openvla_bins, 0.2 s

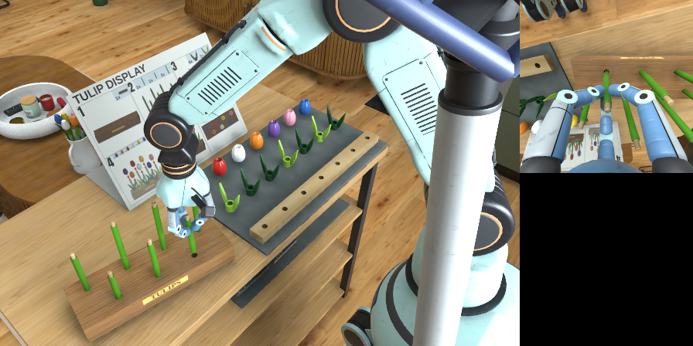R -138 102 904, 1 73 68, -99 8 -7, 6, tips 0 -11 146, 11 6 146, -9 5 146. Base. Camera 833, 0 -73 -68

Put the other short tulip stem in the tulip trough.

128 133 133 128 128 128 0 128 128 128 128 128 128 128 128 128 128 128 128
